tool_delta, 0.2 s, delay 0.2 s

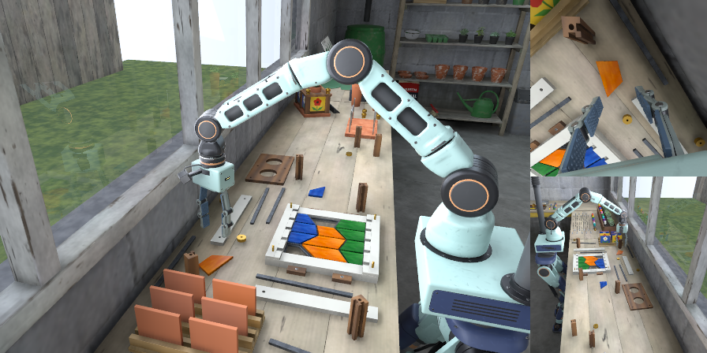R -128 598 941, 0 100 0, -80 0 60, 65. Base. Camera 708, 0 43 90, 100 -1 0

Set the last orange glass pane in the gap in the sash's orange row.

R500500500 B500521500
